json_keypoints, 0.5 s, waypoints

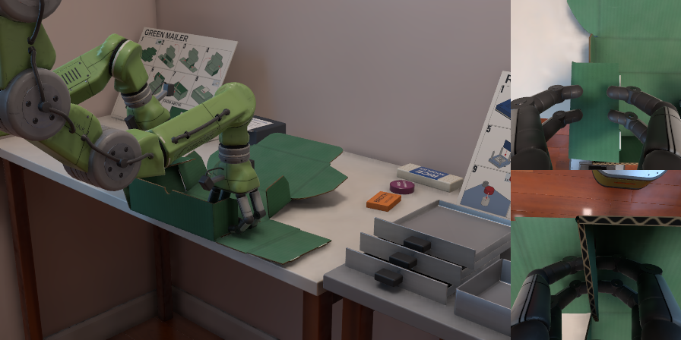R 515 -171 786, 0 0 -100, -10 100 0, 0, tips 19 -7 129, 18 5 129, -18 5 129, -18 -5 129. L 536 65 882, 41 1 -91, 5 -100 1, 28, tips 18 20 131, 18 -24 131, -18 -25 131, -18 25 131. Base. Camera -405 -1137 1373, 67 66 -33, 70 -71 -1
{"right": {"points": [515.7, -171.6, 905.5, 516.4, -181.3, 785.5, 514.5, -161.4, 785.5], "thumb": [18.6, -6.9, 128.7], "index": [18.4, 5.1, 128.6], "middle": [-18.4, 5.2, 129.4], "ring": [-18.4, -4.8, 129.1]}, "left": {"points": [486.6, 63.4, 991.6, 537.3, 40.9, 882.5, 535.1, 89.3, 882.2], "thumb": [18.4, 20.5, 130.5], "index": [18.4, -23.9, 130.6], "middle": [-18.4, -25.2, 130.7], "ring": [-18.4, 24.5, 131.2]}, "base": [0.0, 0.0, 0.000]}

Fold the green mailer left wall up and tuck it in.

{"right": {"points": [515.3, -171.6, 905.3, 515.9, -181.6, 785.3, 514.0, -161.2, 785.3], "thumb": [18.3, 9.5, 116.2], "index": [17.4, -20.9, 105.6], "middle": [-18.4, -21.4, 107.1], "ring": [-18.4, 21.1, 107.2]}, "left": {"points": [473.9, 59.6, 1056.9, 516.0, 38.6, 944.2, 513.8, 83.9, 944.1], "thumb": [18.4, 19.9, 129.9], "index": [18.4, -20.9, 130.5], "middle": [-18.4, -21.1, 130.7], "ring": [-18.4, 21.7, 130.7]}}
